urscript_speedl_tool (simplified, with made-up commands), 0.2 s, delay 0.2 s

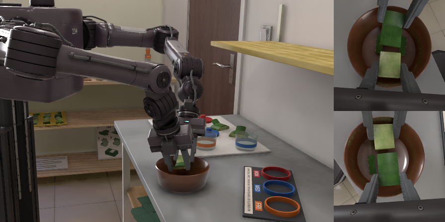R 42 413 992, 26 92 31, 96 -20 -21, 37. L 60 426 1083, -8 87 -48, -98 0 17, 37. Base. Camera 490, 1 25 97, 100 -2 0

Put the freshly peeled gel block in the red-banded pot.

right: speedl(in_tool([0.022, -0.005, 0.103, 0.55, 0.01, 0.07]), a=5)
right: rq_move(183)
left: speedl(in_tool([0.037, 0.003, -0.071, 0.00, 0.00, 0.00]), a=5)
left: rq_move(180)
set_base([0.000, 0.000, 0.00])
